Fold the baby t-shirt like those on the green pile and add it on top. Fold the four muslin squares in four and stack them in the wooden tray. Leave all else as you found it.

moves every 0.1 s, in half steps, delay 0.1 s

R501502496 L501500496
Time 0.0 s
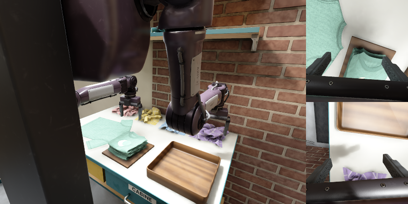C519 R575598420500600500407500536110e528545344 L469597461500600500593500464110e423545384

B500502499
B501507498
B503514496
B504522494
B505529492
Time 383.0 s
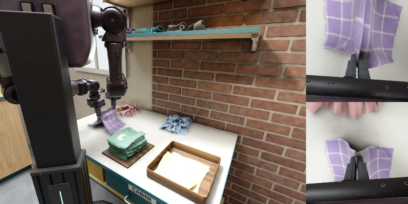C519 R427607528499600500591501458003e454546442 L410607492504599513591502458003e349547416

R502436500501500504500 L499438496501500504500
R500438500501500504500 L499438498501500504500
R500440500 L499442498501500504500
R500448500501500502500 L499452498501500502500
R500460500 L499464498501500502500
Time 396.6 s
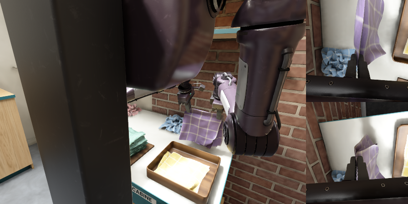C519 R585584428520593531447537423003e558545320 L553584450528593524447536423003e464544389

R490530481505500497500 L491528484505500497500
R478520464505500497500 L481518465505500495500
R469516450505500497500 L470514450505500495500
R463516440505500497500 L464514442505500497500
R461516440504500499500 L466514443505500497500
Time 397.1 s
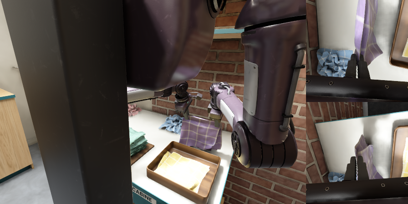C519 R581590422523591534449541425003e559546310 L548590444532591528449541425003e454545387

R464518444504500499500 L471514446505500497500
R469520450504500499500e539490474 L473516449504500499500
R472522451504500499500e541488483 L476518451505500497500
R472522452504500499500 L476518451
R472522452505500497500 L477518449503500497500
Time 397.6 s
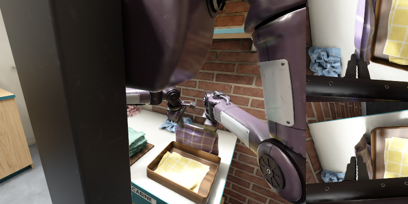C519 R571594407525589538450546427003e563544292 L538594429534589532450546427003e437543387

R472524451505500497500 L477520448505500497500e434482483
R477526449 L477520448505500497500
R478526452502502499500 L477524449
R477526456502502499500 L474526451502500499500
R477530456502500499500 L474528451502500499500
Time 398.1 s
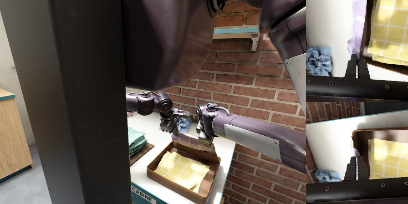C519 R562599394528587541451550428003e574538283 L530600417536587534451549428003e427540389

R477532456 L474530453502498499500
R479534456 L472532452
R479536456502502499500 L472534452
R477538458e480520526 L472536454502500500500
R478538460 L473536457
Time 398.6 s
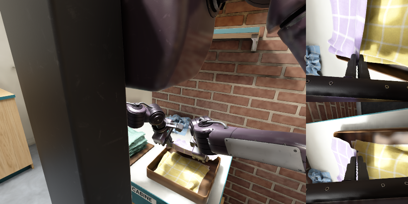C519 R554607382528586543451551429003e579535280 L522607405537586535451550429003e422538387

R478540460500500502500 L475538459
R478542460 L476540460
R480546463498500501500 L476542460500498502500
R479544464496500501500 L476542462497498503500
R482538469495500503500 L481538467495500503500
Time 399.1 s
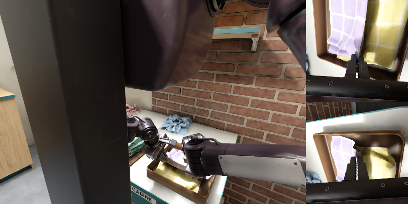C519 R547617372528586542451551429003e576535278 L515618394537586536451550429003e420538382

R489528475497500505500 L485528476495500503500
R497518485497500503500 L493514486497500503500
hold
L503504497
hold
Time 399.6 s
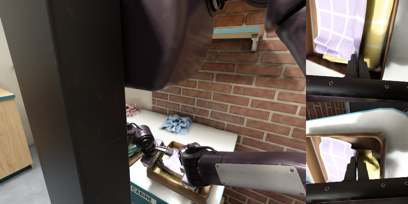C519 R543623367525588539450547427003e574535277 L511623389535588532450547427003e419538380

hold
R505504497500500500513 L501502496500500500513
hold
hold
hold
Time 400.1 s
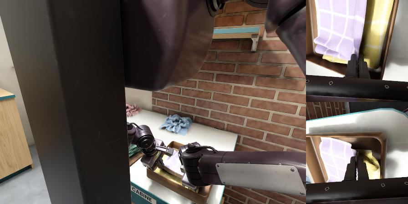C519 R543623367525588539450547427008e574535277 L511623389535588532450546427007e419538380

hold
R502504499
hold
hold
hold
R503504497497500503503 L499500494497500503503
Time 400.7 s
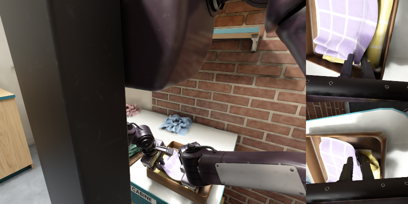C519 R543623367525588539450547427016e574535277 L511623389535588532450546427016e419538380

R501502494492500508506 L498498489492500506505
R498498489485502511500 L495494485486500509500
R495490485483502512508 L492488482481498512509
R497472487480500514500 L494470482480498514500
R500454490480500514504 L499450485482500514503
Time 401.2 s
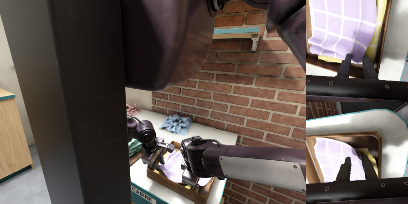C519 R542621365519594530447535423025e573534274 L510621387528593522447535422025e417537381

R506444499485502511500 L504440493487500513500
R514440509488502507503 L510438502491500512504
R523440524490500508500 L522440519493500513500
R535444537492500508503 L529446535495498513503
R543450547492502506500 L529454544497498514500
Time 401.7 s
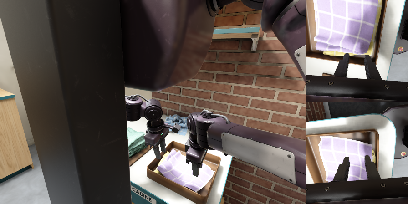C519 R544605366510598516445519419032e562534268 L511605389516598511444518419032e418538377

R544456551492500506500 L530458548497498512500
R544464551492500506500 L532466548496498509500
R542472549494500507504 L534474547494500509504
R544476549495500505500 L536478547494500507500
R544478551495498505500 L538480550493500504500
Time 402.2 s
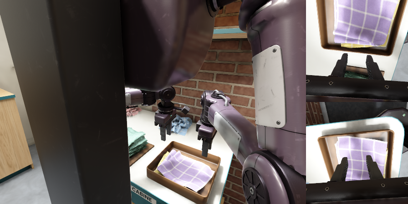C519 R555594378505600507443509418039e546542281 L517594404505600508444509418039e435545367

R547482552495498505500 L539482554493500504500
R547488552495500505503 L539486554495500503503
R539492546495500503500 L534492547495500503500
R529496535498500501500 L527496535
R517500516 L519498517
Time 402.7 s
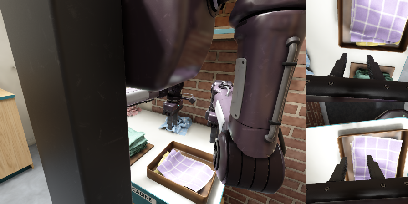C519 R566589393501600501443501418042e545547302 L526589420500600501444501417042e454547369

R504502501500500502500 L508498502500500500500
hold
hold
hold
R502502500
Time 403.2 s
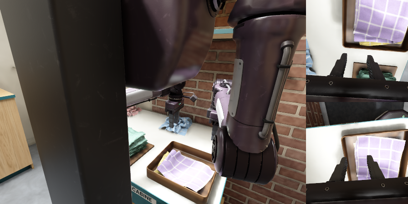C519 R568589394500600500443500418042e546547305 L527589422500600501444501417042e457547371

R504502501 L509502498
R504504499 L511504496
R504504499
L507500497
hold
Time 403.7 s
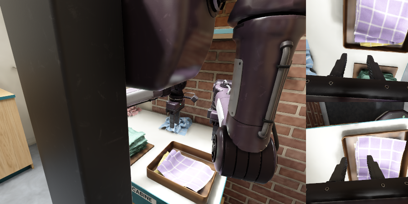C519 R569590395500600500443500418042e546547306 L528589422500600501444501417042e457547371

hold
R501502502 L506502499
R510502517502500499500 L518502512
R524502538 L531502528502496499500
R537502560502500499500 L545502545503494497500
